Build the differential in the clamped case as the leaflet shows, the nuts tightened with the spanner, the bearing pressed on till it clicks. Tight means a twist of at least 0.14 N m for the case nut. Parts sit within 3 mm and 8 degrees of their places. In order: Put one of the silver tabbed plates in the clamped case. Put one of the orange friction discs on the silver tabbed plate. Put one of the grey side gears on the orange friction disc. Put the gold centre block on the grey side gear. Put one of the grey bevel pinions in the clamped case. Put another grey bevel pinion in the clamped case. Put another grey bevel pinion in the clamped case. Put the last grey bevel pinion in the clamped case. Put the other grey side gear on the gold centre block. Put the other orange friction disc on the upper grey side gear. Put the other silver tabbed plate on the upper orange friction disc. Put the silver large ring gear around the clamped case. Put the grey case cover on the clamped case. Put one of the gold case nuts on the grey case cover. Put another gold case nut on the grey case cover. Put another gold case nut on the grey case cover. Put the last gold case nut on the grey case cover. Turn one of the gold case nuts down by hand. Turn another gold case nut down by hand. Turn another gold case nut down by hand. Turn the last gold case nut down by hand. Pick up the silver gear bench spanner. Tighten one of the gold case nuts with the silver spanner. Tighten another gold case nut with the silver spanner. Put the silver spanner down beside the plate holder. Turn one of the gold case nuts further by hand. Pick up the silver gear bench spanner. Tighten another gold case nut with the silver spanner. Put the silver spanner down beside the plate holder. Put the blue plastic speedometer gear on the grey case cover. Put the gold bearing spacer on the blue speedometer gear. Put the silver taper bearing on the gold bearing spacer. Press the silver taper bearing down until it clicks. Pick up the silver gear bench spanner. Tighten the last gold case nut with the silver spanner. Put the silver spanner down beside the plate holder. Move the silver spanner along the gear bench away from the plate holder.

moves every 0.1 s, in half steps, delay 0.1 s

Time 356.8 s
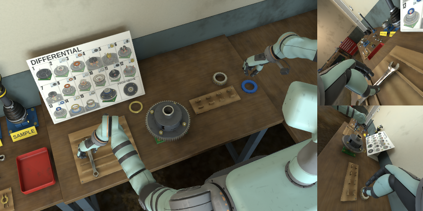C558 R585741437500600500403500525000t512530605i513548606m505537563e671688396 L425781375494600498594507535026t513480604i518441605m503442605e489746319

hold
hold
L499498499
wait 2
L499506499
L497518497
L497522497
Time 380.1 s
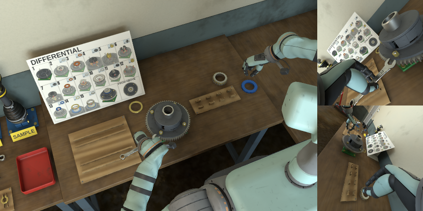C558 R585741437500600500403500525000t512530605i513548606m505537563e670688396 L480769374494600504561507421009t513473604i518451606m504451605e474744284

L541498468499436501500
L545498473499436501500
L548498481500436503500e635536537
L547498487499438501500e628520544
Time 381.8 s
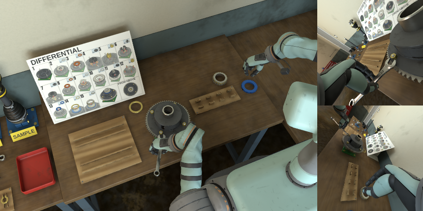C558 R585741437500600500403500525000t512530605i513548606m505537563e670688396 L495769369492600498599507485009t513473604i518451606m504451605e518755297

L500496497501498501500e494500503
L501496499501496501500
hold
L501498499501496499500e497500503
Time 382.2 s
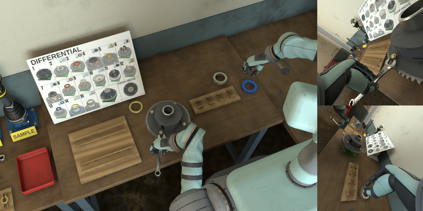C558 R585741437500600500403500525000t512530605i513548606m505537563e670688396 L495769369492600498599508487009t513473604i518451606m504451605e518755297

Le493500504
L500496497501498501500
L500496497501496501500
L503498497500496500500
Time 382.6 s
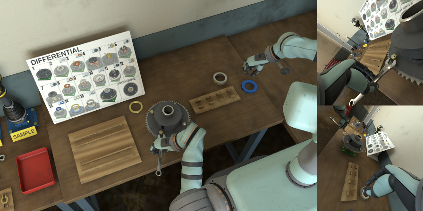C558 R585741437500600500403500525000t512530605i513548606m505537563e670688396 L495769369491600499599508490009t513473604i518451606m504451605e518755298

L503498497500496500500e498500504
Le493500504
L501498499500498500500
L501498499501496501500e498500504
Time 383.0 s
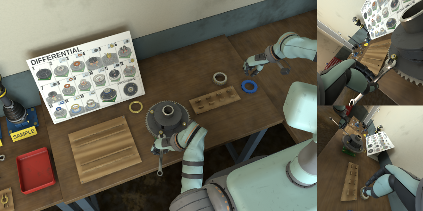C558 R585741437500600500403500525000t512530605i513548606m505537563e670688396 L496769369491600498599509492009t513473604i518451606m504451605e518755299

Le494500505
L500496497501496499500
L501496499501496499500
hold
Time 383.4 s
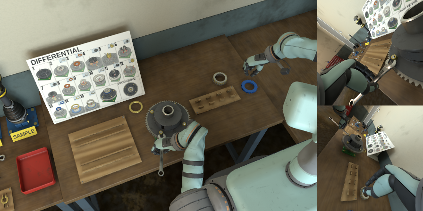C558 R585741437500600500403500525000t512530605i513548606m505537563e670688396 L497769369491600499599509495009t513473604i518451606m504451605e518755299

L501498499501498501500e494498503
Le493500504
L500496497500498500500
hold
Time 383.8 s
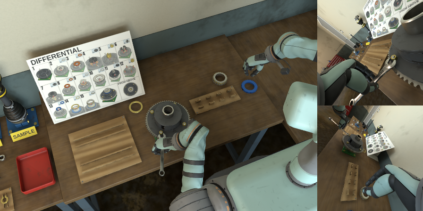C558 R585741437500600500403500525000t512530605i513548606m505537563e670688396 L497769369491600499599509496009t513473604i518451606m504451605e517755300

hold
hold
Lt501492498i500506498
hold
hold
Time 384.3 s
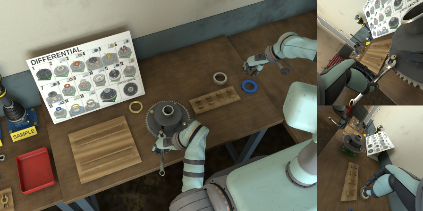C558 R585741437500600500403500525000t512530605i513548606m505537563e670688396 L497769369491600499600509496009t513473604i518451606m504451605e518755300

L497498500
L499500501
L497500503
L497498503
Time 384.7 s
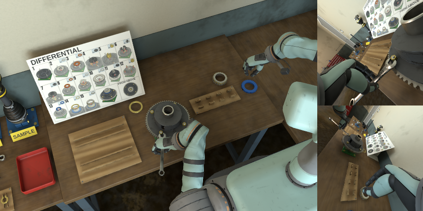C558 R585741437500600500403500525000t512530605i513548606m505537563e670688396 L497769370491600499600509496009t514473604i519451606m504451605e517755300

L498496504
L500496506
hold
Lt503492498i499505498
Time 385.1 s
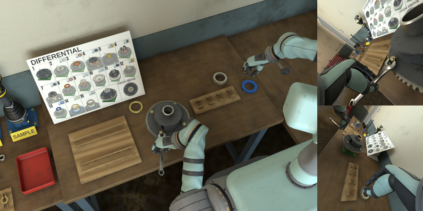C558 R585741437500600500403500525000t512530605i513548606m505537563e670688396 L497769371491600499600509496010t513474604i519451606m504451605e517755301

hold
L499498496
hold
hold
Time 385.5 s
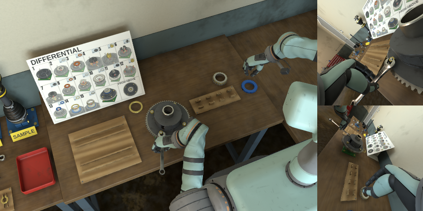C558 R585741437500600500403500525000t512530605i513548606m505537563e670688396 L497769371491600499600509496010t514474605i518451606m504451605e517755301

hold
hold
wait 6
L497498500
hold
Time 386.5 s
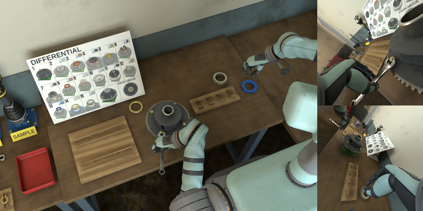C558 R585741437500600500403500525000t512530605i513548606m505537563e670688396 L497769371491600499600509496010t514474605i518451606m504451605e517755301

L499498501
L499498501
L499498501
hold
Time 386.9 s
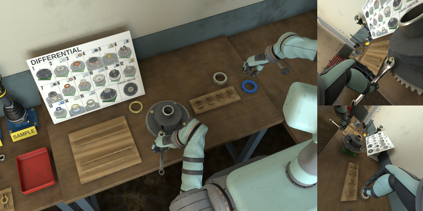C558 R585741437500600500403500525000t512530605i513548606m505537563e670688396 L496769372491600499600509496010t513474605i518452606m504451605e517755302

hold
hold
hold
hold
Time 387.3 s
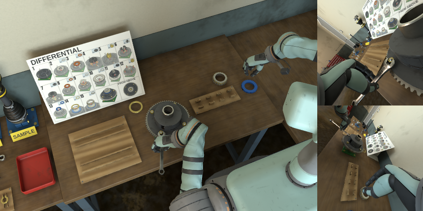C558 R585741437500600500403500525000t512530605i513548606m505537563e670688396 L496769372491600499600509496010t514474605i518452606m504451605e517755302

hold
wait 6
L500496494
L500496492
L501498489
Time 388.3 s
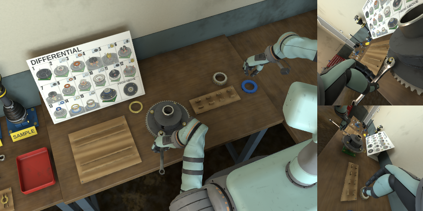C558 R585741437500600500403500525000t512530605i513548606m505537563e670688396 L497769371491600499600509496010t514474605i518451606m504451605e517755301

L502498487
L502496487
L501496489
hold
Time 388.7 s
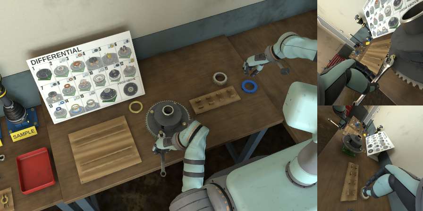C558 R585741437500600500403500525000t512530605i513548606m505537563e670688396 L497769369491600499600509496010t514474605i518451606m504451605e518755299

hold
Lt501491497m500501499
hold
hold
hold
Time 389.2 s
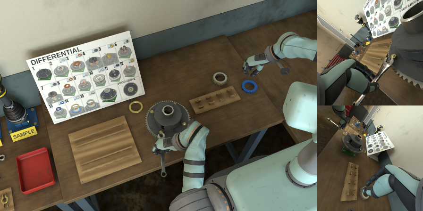C558 R585741437500600500403500525000t512530605i513548606m505537563e670688396 L497769369491600499600509496009t514473604i518451606m504451605e518755299

hold
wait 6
Lt500492498
hold
hold
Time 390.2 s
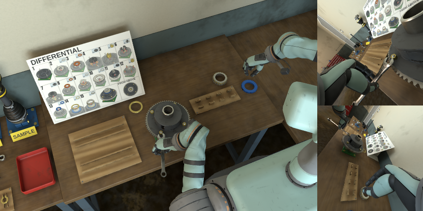C558 R585741437500600500403500525000t512530605i513548606m505537563e670688396 L497769369491600499600509496009t514473604i518451606m504451605e518755299

L500498497e493498504
L500498497497498500500e494498505
L501498499e498498507
Le501500507
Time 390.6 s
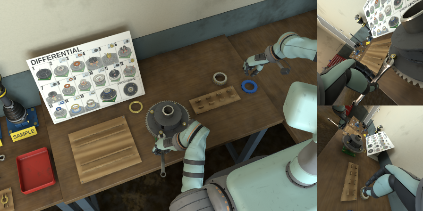C558 R585741437500600500403500525000t512530605i513548606m505537563e670688396 L497769369491600498600509497009t514473604i518451606m504450605e517755300

L501496499497500500500
L501496499496498498500e502498509
Le498498507
L500498497497500500500
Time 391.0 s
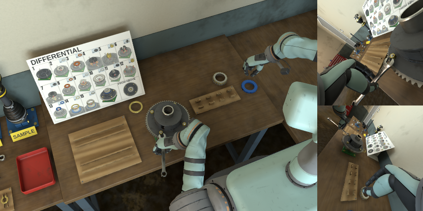C558 R585741437500600500403500525000t512530605i513548606m505537563e670688396 L498769369491600496600509498009t514473604i518451606m504450605e517755301

L501498499497500500500
L501496499497498500500e502498509
L501496499497498500500e500498508
Le501500507
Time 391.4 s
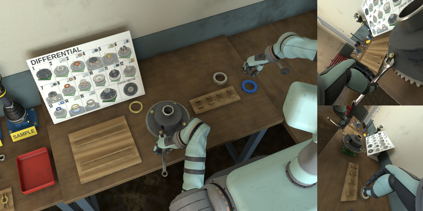C558 R585741437500600500403500525000t512530605i513548606m505537563e670688396 L498769369491599493600509498009t514473604i518451606m504450605e518755303

L501498499497498497500
L501498499496498498500
hold
L500496497497500500500
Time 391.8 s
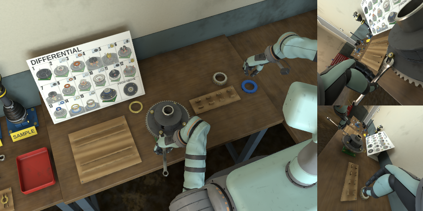C558 R585741437500600500403500525000t512530605i513548606m505537563e670688396 L499769370492599491600508499009t514473604i518451606m504450605e520755304

hold
L500498497
hold
hold
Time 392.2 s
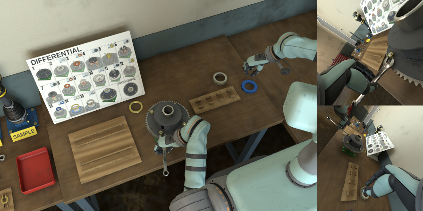C558 R585741437500600500403500525000t512530605i513548606m505537563e670688396 L499769369492599490600508499009t514473604i518451606m504450605e520755304

hold
hold
L499496499503498500500
hold
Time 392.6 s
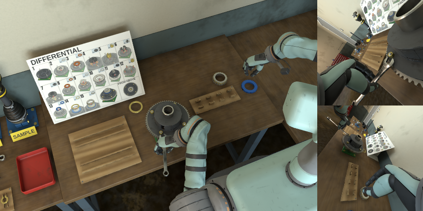C558 R585741437500600500403500525000t512530605i513548606m505537563e670688396 L499769369492599490600508499009t514473604i518451606m504450605e520755304

L501498499500498500500
L501498499500496500500
hold
L499498499501498501500
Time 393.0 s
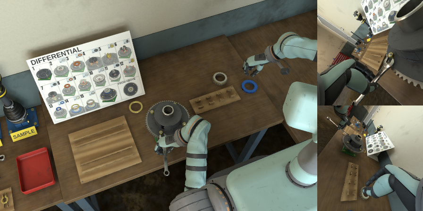C558 R585741437500600500403500525000t512530605i513548606m505537563e670688396 L499769370492599491600508502009t514473604i518451606m504450605e521754304

L499498499501498501500
L500498500
L500498500500498500500
L499498499501496501500
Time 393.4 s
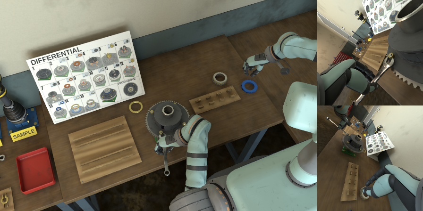C558 R585741437500600500403500525000t512530605i513548606m505537563e670688396 L499769370492599491600509503009t514473604i518451606m504450605e522754305

L499496499
L501496499501498499500
L500498497501498499500
L499498499
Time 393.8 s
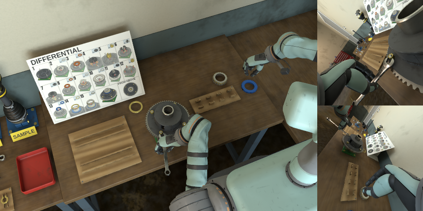C558 R585741437500600500403500525000t512530605i513548606m505537563e670688396 L500769370492599491599509505009t514473604i518451606m504450605e523754305

hold
hold
hold
hold
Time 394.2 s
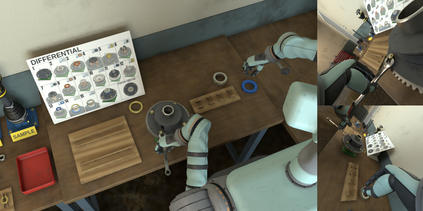C558 R585741437500600500403500525000t512530605i513548606m505537563e670688396 L500769370492599492599509506009t514473604i518451606m504450605e522754305

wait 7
L497498500
L497498503
L496498504
L496498504
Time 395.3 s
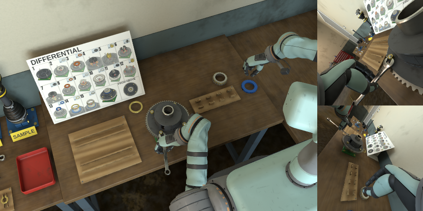C558 R585741437500600500403500525000t512530605i513548606m505537563e670688396 L499769371492599492599509506009t514473604i518451606m504450605e522754306

hold
hold
L500496497
hold
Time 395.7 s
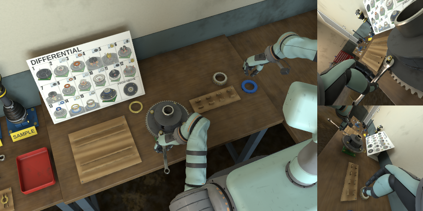C558 R585741437500600500403500525000t512530605i513548606m505537563e670688396 L499769372492599492599509506009t514473604i518451606m504450605e522754306

hold
hold
hold
hold
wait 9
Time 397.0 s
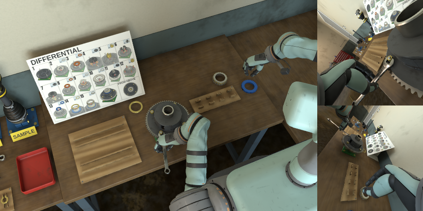C558 R585741437500600500403500525000t512530605i513548606m505537563e670688396 L499769372492599492599509506010t514473604i518451606m504450605e522754306

hold
hold
hold
hold
hold
hold
hold
hold
hold
hold
Lt502491497m500501500
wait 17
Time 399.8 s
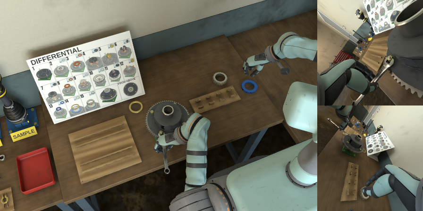C558 R585741437500600500403500525000t512530605i513548606m505537563e670688396 L499769372492599492599509506009t514473604i518451606m504451605e522754306

hold
Lt501492498m500503499
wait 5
L499498501
L496498504
L497496505
L497496505500502500500
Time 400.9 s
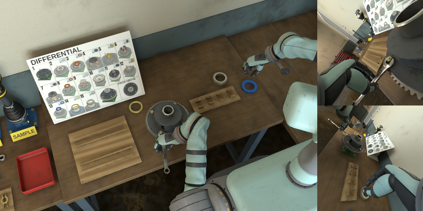C558 R585741437500600500403500525000t512530605i513548606m505537563e670688396 L499769373492599492599509506009t514473604i518451606m503451605e522754307

L491498502500514500500
L485498498500526500500
L480496496500530500500
L479496497500532500500
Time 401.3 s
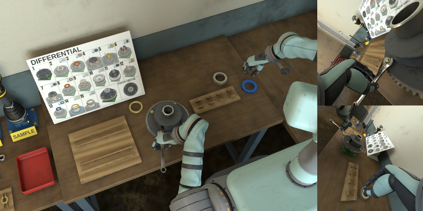C558 R585741437500600500403500525000t512530605i513548606m505537563e670688396 L496769373490599493599509490009t514473604i518451606m503451605e513755305

L479498500500532500500
L480498502501532499500
L480496502501532499500
L481496503500532500500
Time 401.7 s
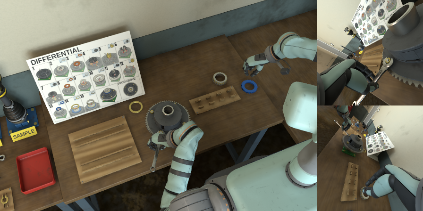C558 R585741437500600500403500525000t512530605i513548606m505537563e670688396 L492769374489599496594509466009t514473604i518451606m503451605e496753301

L481498503500530500500
L483498505501530499500
L481496506501532499500
L481496506499532499500
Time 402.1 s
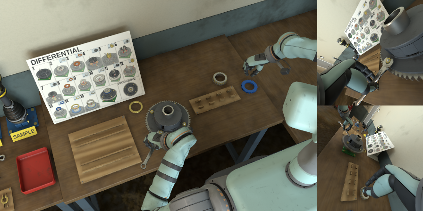C558 R585741437500600500403500525000t512530605i513548606m505537563e670688396 L488769375488599499583509444009t514473604i518451606m503451605e480747298

L483496508500532500500
L484496509501530499500
L488496505501518499500m500501500e457468500
Le483486502
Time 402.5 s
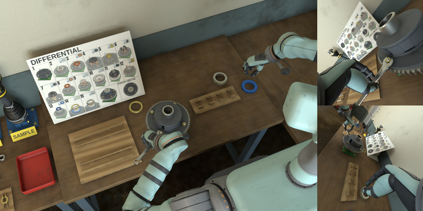C558 R585741437500600500403500525000t512530605i513548606m505537563e671688396 L486769377488599501570509429009t514474605i518451606m504451605e467739297

hold
hold
L504498496500490500500
L507498493500484500500
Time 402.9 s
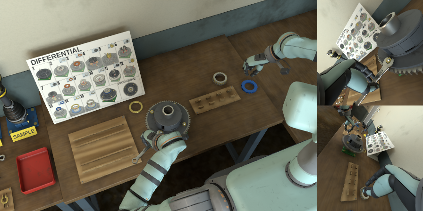C558 R585741437500600500403500525000t512530605i513548606m505537563e671688396 L486769377488599500572509431009t514474604i518451606m503451605e469740297

L505496493500488500500
L502496496
hold
Lt500492498m500501499
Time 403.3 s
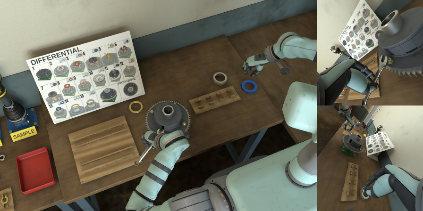C558 R585741437500600500403500525000t512530605i513548606m505537563e671688396 L486769376488599500575509435008t514473604i518451606m504452605e472742298

L499498499
L486496499
L472494498499498501500
L463496498499496501500
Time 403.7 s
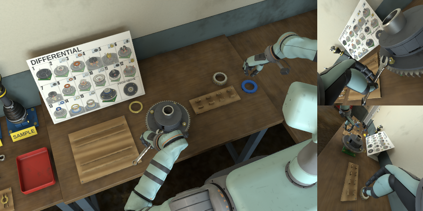C558 R585741437500600500403500525000t512530605i513548606m505537563e671688396 L483769377488599499576509435008t513472604i518451606m503452605e470741297

L458496498499494501500e475482496
L456498496500494503500
L456498499500492503500
L453500499497488503500
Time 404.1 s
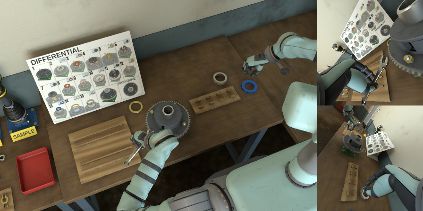C558 R585741437500600500403500525000t512530605i513548606m505537563e671688396 L474769376486599498579510439008t513472604i518451606m503452605e466738296

L452504497496486504500
L451508496496484504500
L453508496496480504500e497496508
L455510498494478505500
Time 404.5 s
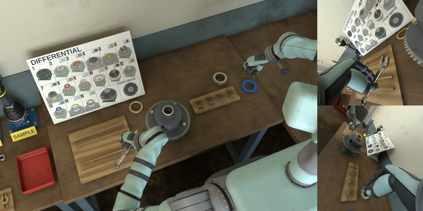C558 R585741437500600500403500525000t512530605i513548606m505537563e671688396 L463771376485599492586509449008t513472604i518451606m503452605e465737297

L456510496495480507500
L458510498497480505500
L458508498496480504500
L460508498496480504500
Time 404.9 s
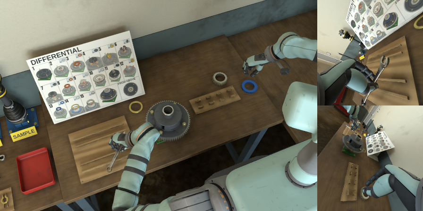C558 R585741437500600500403500525000t512530605i513548606m505537563e671688396 L453774376483597486592511463008t513472604i518451606m503452605e466738300

L463508498496478504500t502492498
L466506498496478504500
L469504498497480503500
L472504498496480501500e503498524
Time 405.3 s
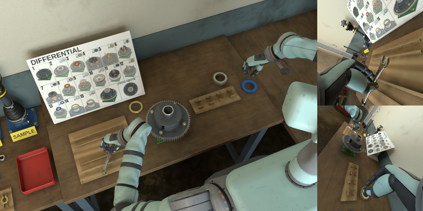C558 R585741437500600500403500525000t512530605i513548606m505537563e671688396 L446776375484597480597512478008t513472604i518451606m503452605e468739304

L470504500496478501500
L472504498497478503500
L472504498497480503500
L472502498496480501500
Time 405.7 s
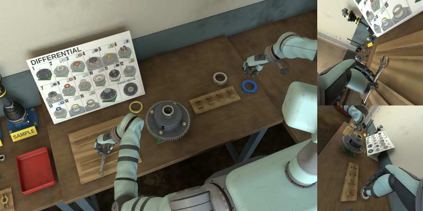C558 R585741437500600500403500525000t512530605i513548606m505537563e671688396 L439778375487596474599512494008t513472604i518451606m503452605e469739310

L473502500497478500500
L473502500499478501500
L472504498497480503500
L472504498496480501500
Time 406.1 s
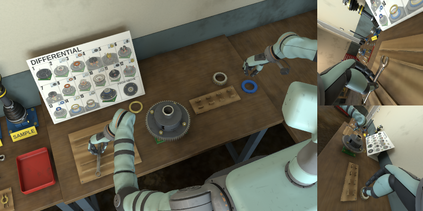C558 R585741437500600500403500525000t512530605i513548606m505537563e671688396 L433780375491595470599513510008t513472604i518451606m503452605e471737316

L472502498497480503500
L475502499497480503500
L480504499499484501500
L485502498499488501500
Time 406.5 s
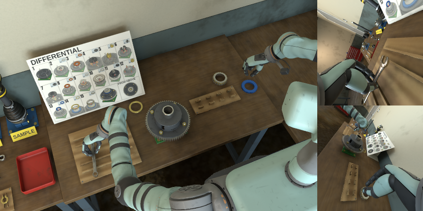C558 R585741437500600500403500525000t512530605i513548606m505537563e671688396 L428781375495594466596514524008t513472604i518451606m503452605e471735323

L489500497499490501500
L490502495500490500500
L492502497500492500500
L492502497500492500500
